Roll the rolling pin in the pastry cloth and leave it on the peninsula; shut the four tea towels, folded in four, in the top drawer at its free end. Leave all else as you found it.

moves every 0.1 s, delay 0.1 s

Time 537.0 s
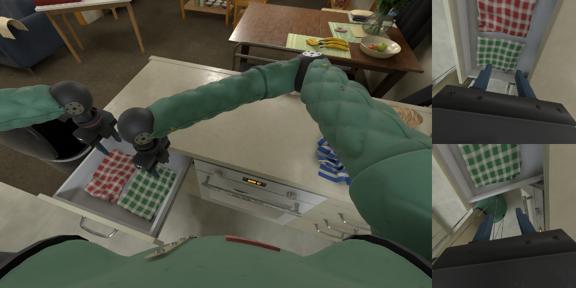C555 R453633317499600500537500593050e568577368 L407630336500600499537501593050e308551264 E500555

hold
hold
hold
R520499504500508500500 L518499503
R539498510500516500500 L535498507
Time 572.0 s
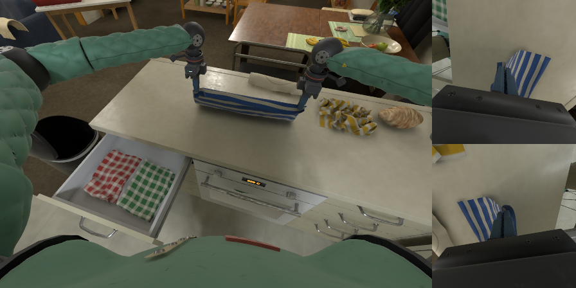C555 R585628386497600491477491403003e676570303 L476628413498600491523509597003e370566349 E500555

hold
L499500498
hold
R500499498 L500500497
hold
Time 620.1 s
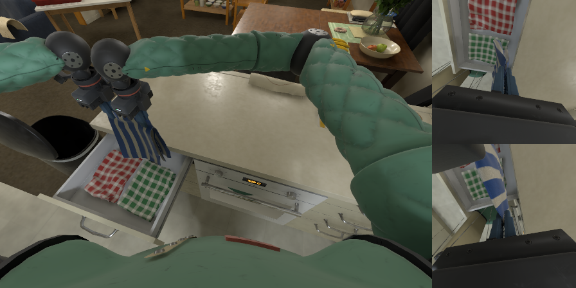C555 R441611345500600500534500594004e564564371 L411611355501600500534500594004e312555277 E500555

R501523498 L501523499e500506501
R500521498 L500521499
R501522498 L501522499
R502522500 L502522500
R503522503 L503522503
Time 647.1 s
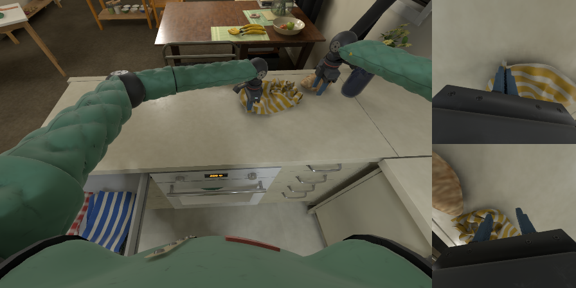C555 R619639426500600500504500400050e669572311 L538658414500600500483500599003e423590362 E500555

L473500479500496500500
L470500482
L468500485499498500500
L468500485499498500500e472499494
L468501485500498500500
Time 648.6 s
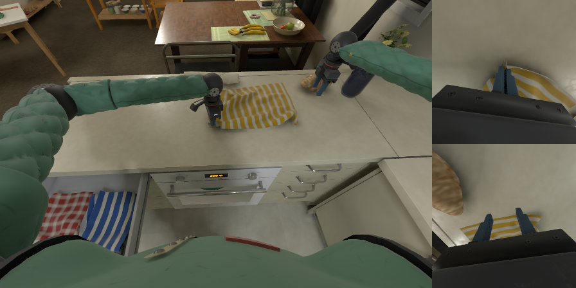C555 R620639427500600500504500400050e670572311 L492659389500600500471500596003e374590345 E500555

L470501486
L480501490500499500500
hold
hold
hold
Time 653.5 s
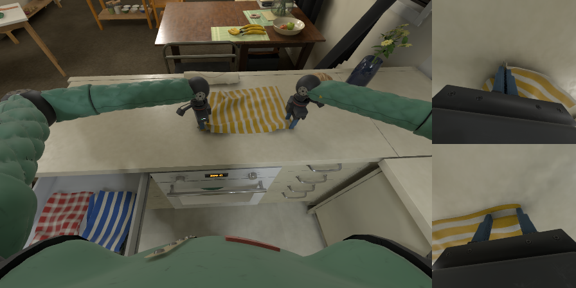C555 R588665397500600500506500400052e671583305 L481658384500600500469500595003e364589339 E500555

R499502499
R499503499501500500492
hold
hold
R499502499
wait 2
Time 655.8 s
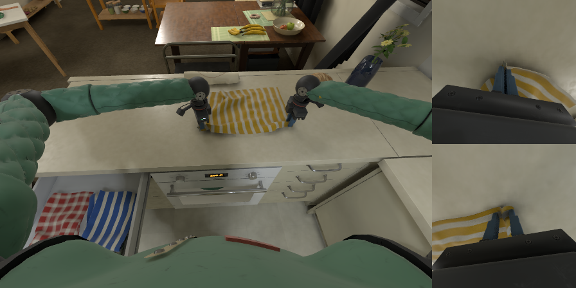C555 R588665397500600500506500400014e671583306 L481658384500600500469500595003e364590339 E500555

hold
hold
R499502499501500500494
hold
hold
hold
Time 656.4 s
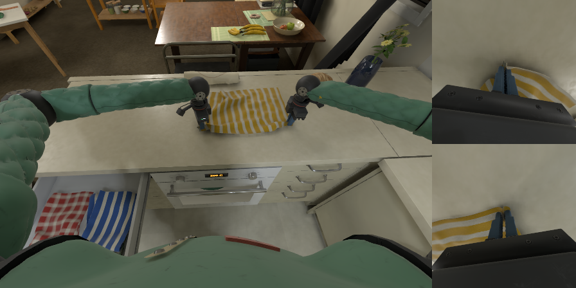C555 R588665397500600500506500400008e671583305 L481658384500600500469500595003e364590339 E500555

R499502499500500500495
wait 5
R499503498
hold
hold
R499502499
R499500499
R499499498
R499499498
R499498499
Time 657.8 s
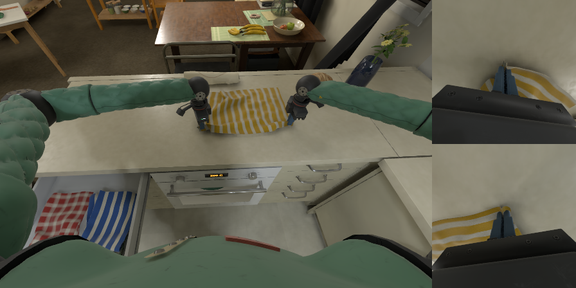C555 R588665396500600500506500400003e671583305 L481658384500600500469500595003e364589339 E500555

R499497499
R499496499
R500497499
R500497499
hold
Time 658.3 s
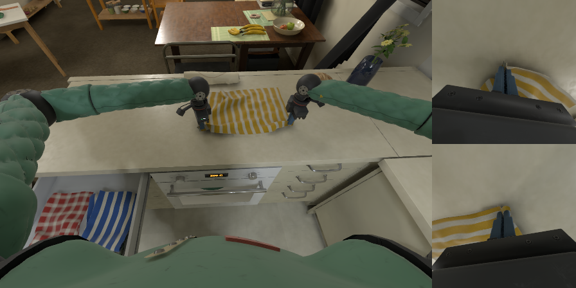C555 R588663397500600500506500400003e671582305 L481658384500600500469500595003e364589339 E500555

R499498499
hold
hold
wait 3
R500501499
hold
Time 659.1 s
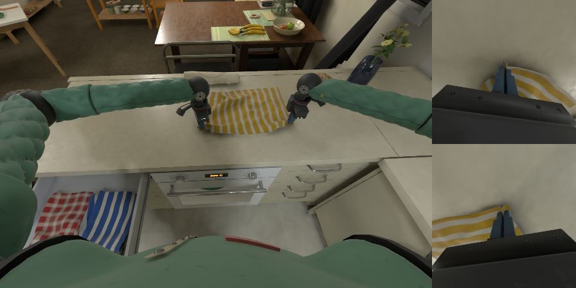C555 R588663397500600500506500400003e671582305 L481658384500600500469500595003e364589339 E500555

hold
hold
R496481500500499499500 L497484501500503500500
R492462501500498499500 L495468503500507500500e497480505
R490450501500498500500 L494459504500509500500e496474506
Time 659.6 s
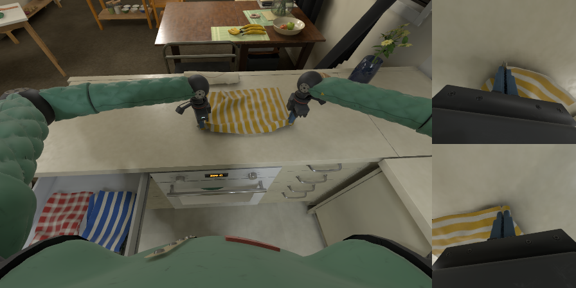C555 R588658397500600500507500400003e671581305 L481654384500600500472500596003e364589339 E500555

R490453500500498500500 L494462503500509500500
R491453501500498500500 L494460503500510500500
R490454502 L494460503499509500500
R488454504500499500500 L490459504
R484457505e491486518 L485459505
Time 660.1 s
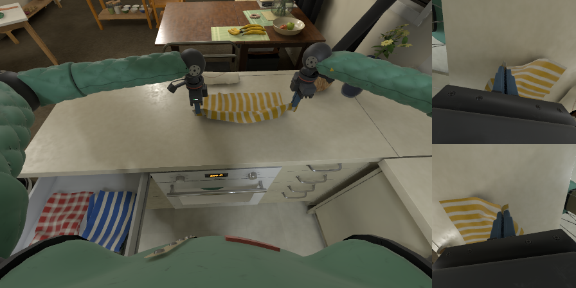C555 R583631398500600500510500401003e671573309 L477631387500600500488501599003e360575341 E500555

R481456506500499499500 L482458505
R480456507 L482457505e492476498
R481458506 L483458504e493477498
R482458506500499500500 L483457505e492478497
R481458506 L484458505e493481497
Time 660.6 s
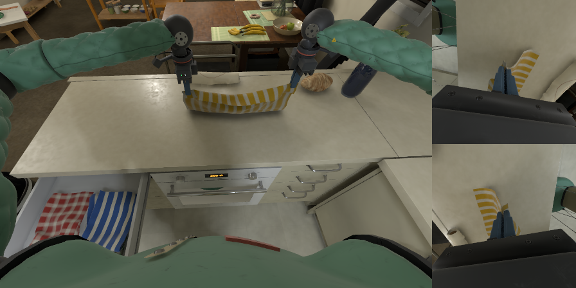C555 R574611402501600500511500401003e668567316 L469611390500600500488501599003e355565339 E500555

R481456507 L483457505500499501500e493480497
R481457506 L483457505e495479498
R480459507 L481460505e493481496
R472469509 L474469508e488486491
R464480511 L464480511
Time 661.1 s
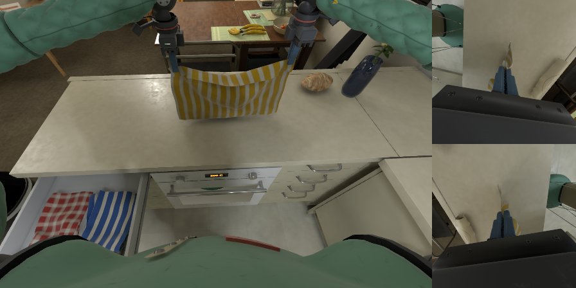C555 R562588406500600500512500401003e658558329 L459588393500600500487500599003e349553335 E500555

R459486512500499500500 L459487513
R457487513e468487531 L458488513
R459487513 L459487513501500500500
R461486512e468481527 L461486511e485493485
R461487511 L461485511e487491487
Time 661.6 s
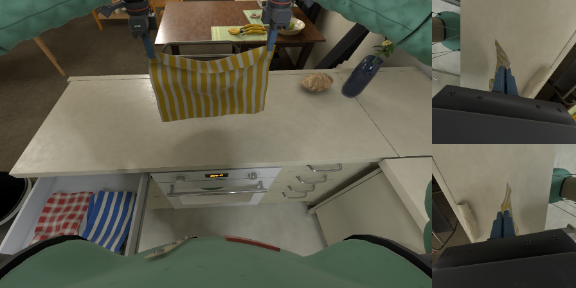C555 R544581412501600500513500401003e646553340 L440581400500600500487500599003e341551327 E500555

R460486512 L460485512
R460487512e464489524 L460488513
R461487513e464476522 L461487514
R462486513e464475520 L461486513
R463487511 L463486511
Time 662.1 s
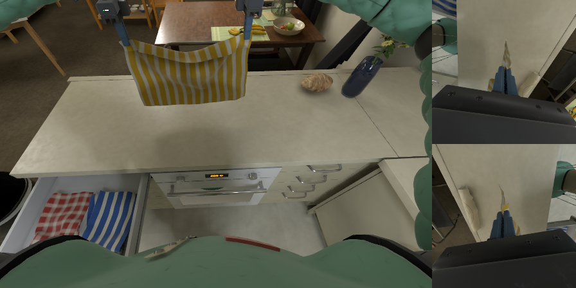C555 R521573420501600500513500401003e625541354 L417573407500600500487500599003e333547317 E500555

R476491506 L477491506
L493498501
L503500499
hold
R501500499
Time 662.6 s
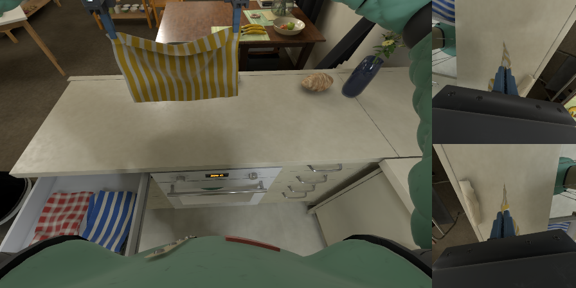C555 R515571422500600500513500401003e620539356 L411571409500600500487500599003e332546315 E500555

hold
hold
L502501498
hold
hold
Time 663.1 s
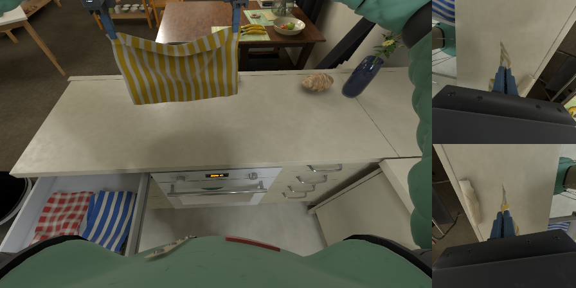C555 R514571422501600500513500401003e620539357 L411571409500600500487500599003e332546315 E500555

hold
hold
hold
R503500499 L500500499
R505500499 L499499499
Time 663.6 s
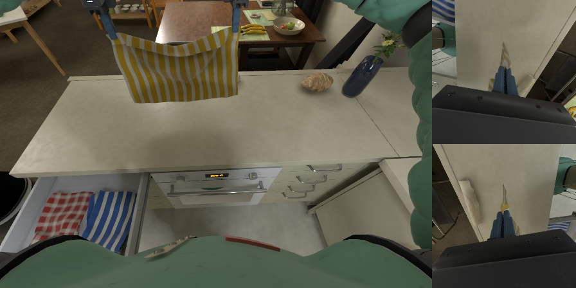C555 R514571422501600500513500401003e620539357 L411571409500600500487500599003e332546315 E500555

R506500499 L499499498
R505501499 L499499498
R505500499 L498500498
R505500499 L498500498
R505500499 L498500498
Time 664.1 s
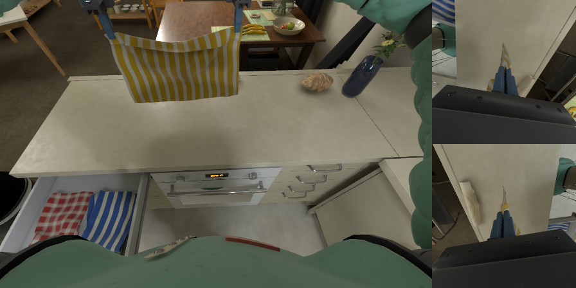C555 R517571422501600500513500401003e621539356 L409571409500600500487500599003e331546314 E500555

R505501499 L498499499
R506500499 L498499499
R506500499500501501500 L498500498
R506500499 L498500498
R505500499 L498499498
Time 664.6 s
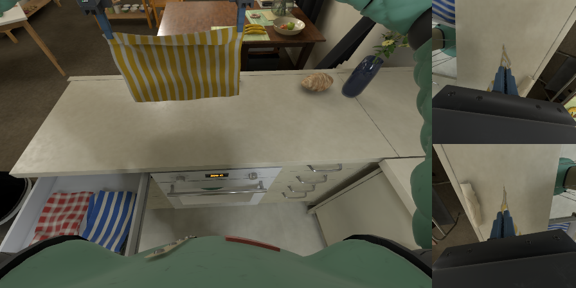C555 R519571422500600500512500401003e623540355 L408571409500600500487500599003e331546314 E500555

R505500499 L498499498
R505500500 L498500498
R505500500 L498500499500501500500
R500500498 L502500499500500500500
hold
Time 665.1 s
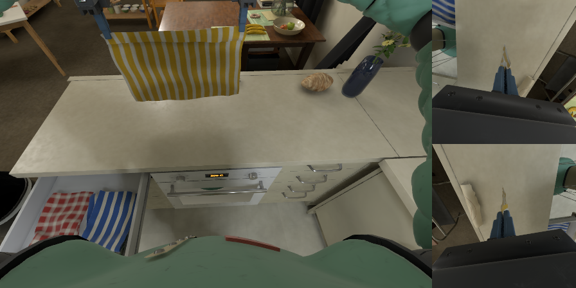C555 R520571423499600500512500401003e624540355 L407571409500600500488500599003e330547313 E500555

hold
R502500499
hold
hold
hold
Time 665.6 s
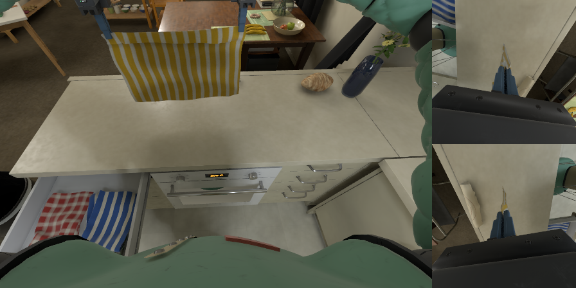C555 R520571423500600500512500401003e624540355 L407571409500600500487500599003e330547313 E500555

hold
hold
hold
hold
hold
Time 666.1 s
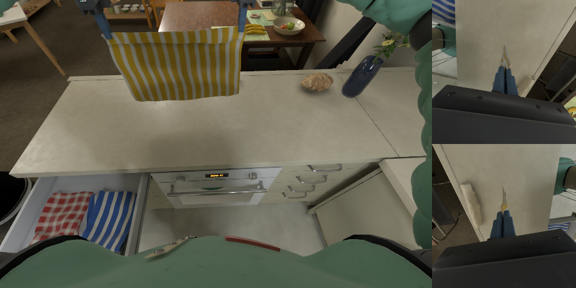C555 R520571423500600500512500401003e624540355 L407571409500600500487500599003e330547313 E500555

hold
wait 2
R499506509 L499505509
R497511520 L497510520500501500500
R496514526 L497514525
R496513526500500499500 L497513525
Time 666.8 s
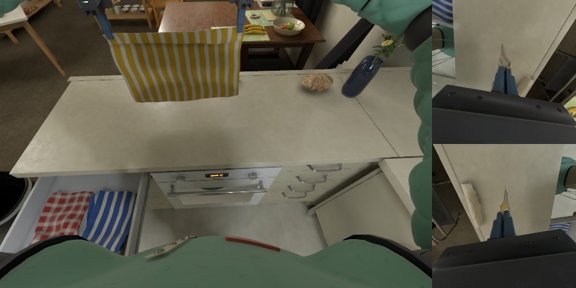C555 R518573427500600500512500401003e621541357 L406573413501600500488500599003e332548316 E500555

R496513524 L497512524500500501500
R497513522 L497513522
R498515516 L499515516
R499518511 L499517512
R500520509 L500519509e508505509
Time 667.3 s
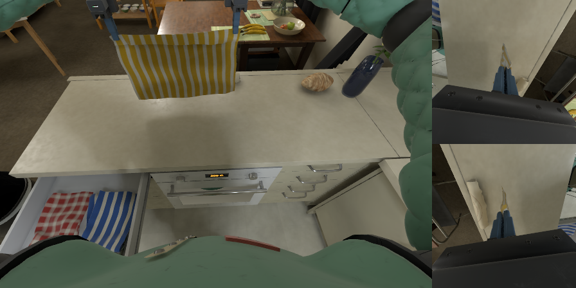C555 R516580439501600499512499401003e613543360 L404580425500600499488501599003e337550321 E500555

R500520507 L500520507e507504508
R501518502 L501518502
R502517496 L501516495
R503516492 L502515491
R503517489 L502516490
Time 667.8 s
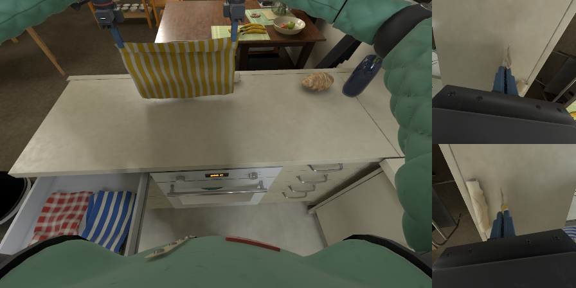C555 R516589442501600500512499401003e612547360 L404589428500600499488501599003e337552321 E500555

R503518485 L503518486
R503519481499499500500 L503519481499500500500
R503520479498499500500 L503519479498500500500
R504520478498500500500 L503519478
R504520478 L503520478498500500500
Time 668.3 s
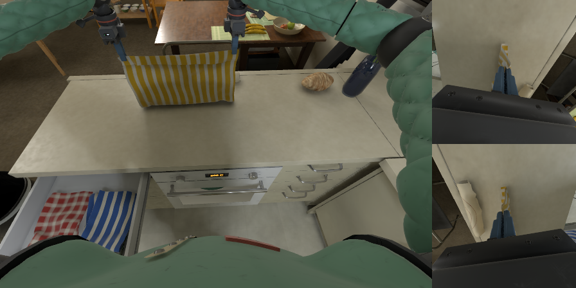C555 R517599434501600498513498401003e617553358 L405599420500600498488502599003e334556317 E500555

R504519478498500500500 L503520477
R504520478 L503519478498500500500
R503520478498500500500 L503520478498500500500e495505492
R504520479 L503520478
R504520478498500500500 L503519478498500500500
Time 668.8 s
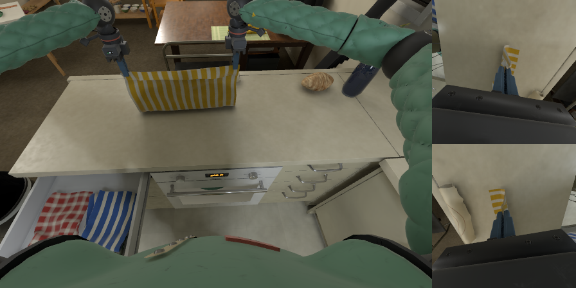C555 R518611422501600495512495401003e623560355 L406611409500600495488505599003e329561310 E500555

R504522477498500500500 L504521477
R503519478498500500500 L503519478498500500500
R504520478498500500500 L503519478
R504519479 L503519478498500500500
R504520478498500500500 L503519479498500500500
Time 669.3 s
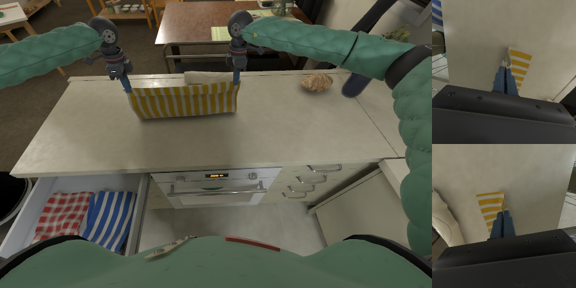C555 R519621413501600493512492401003e627565352 L407621399501600493488507599003e326565305 E500555

R504521478 L503520478
R504520478498500500500 L503520478499500500500
R504519479 L503519478498500500500
R503520478498500499500 L503520478e497502495
R503520478e504508496 L503520478498500500500e497503495
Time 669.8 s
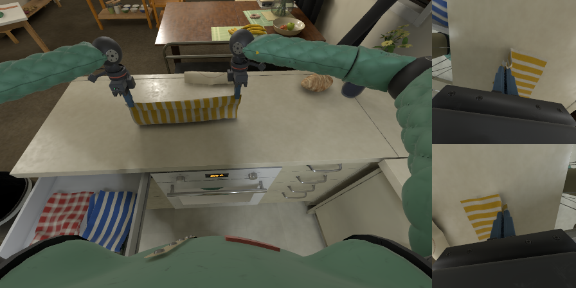C555 R521631402501599490512490401003e632570349 L408631388501599490488510599003e323568300 E500555

R504519479498500500500e504507496 L503518479498500499500
R504519479 L503519478
R504521478498500500500 L503520478498500500500
R504520478498500500500 L503519478498500500500
R503517481495500499500 L503516481495501500500
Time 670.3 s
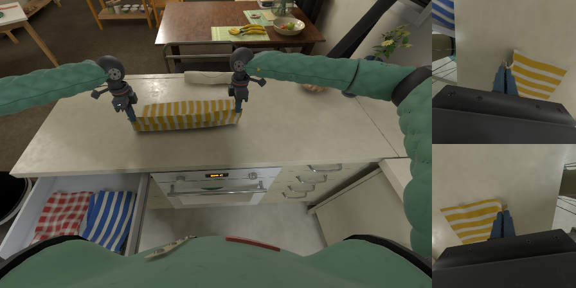C555 R522641391502599487512487402003e635575346 L410641377502599487488513598003e321570296 E500555

R503515482492500499500 L502515482492501499500
R503514483490500499500 L502514483490500499500
R504514483490500499500 L502514483489500499500
R504514483490500499500 L503513482489500499500
R503514482490500499500 L503513482490500500500
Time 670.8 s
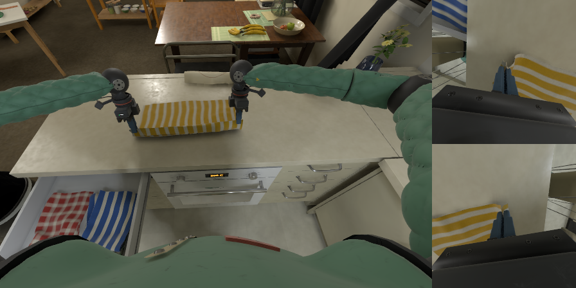C555 R524650381503596472512472405003e635581344 L411650367504596471489529595003e322574295 E500555

R503514482489500499500 L503513482490500500500
R503512484490500499500 L503512484490500499500
R503508490494500499500 L502508490
R502503495 L501503496498500500500
hold
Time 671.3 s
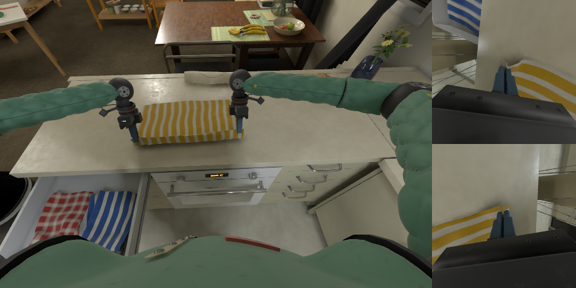C555 R525655374505591458511458410003e634585344 L412655360505591458489542590003e323577296 E500555

hold
hold
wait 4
R501501498 L501501498
R501505494498499500500 L501504493498500500500
R502508489497499500500 L502508489497500500500
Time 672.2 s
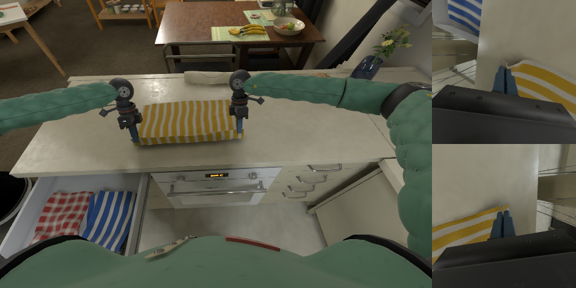C555 R525655374505591458511458410003e634585344 L412655360505591458489542590003e323577296 E500555

R502510487497500500500 L503510487497500500500e501501502
R502509487497500500500 L503510486497500500500
R502509490 L502509490
R501509494501500500500 L501509494501500500500
R501509497 L501508497502500500500
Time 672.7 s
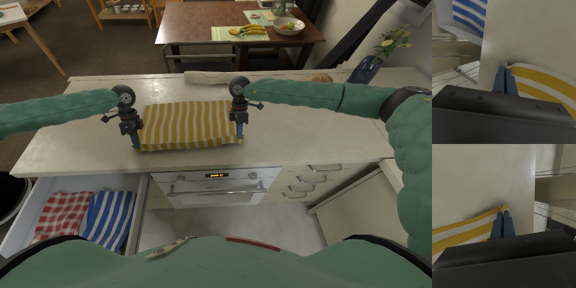C555 R525659369506589454512454412003e634587343 L413659355505588454489547588003e323577296 E500555

R501509497503500500500 L501508497503500501500
R501506498508500501500 L501506498508500501500
R501503499513500502500 L501503499513500501500
R501501499515500502500e510493495 L500500499515500502500
R501502500516500502500 L500501500516500502500
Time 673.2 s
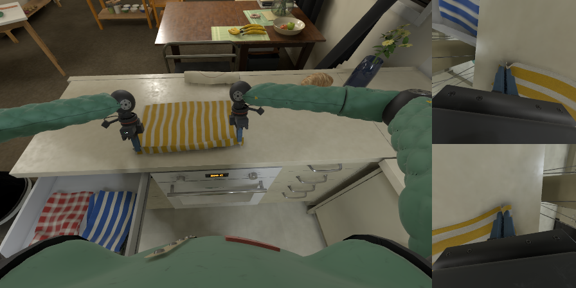C555 R525663368504593464512464407003e637588340 L413663354504593464489536593003e321577292 E500555

R500502501516500502500 L500501501516500502500
R500502501516500502500 L500502501516500502500
R501501501516500502500 L500501500516500502500
R501501500514500502500 L500501500514500501500
R501501499509500501500 L500500500509500501500
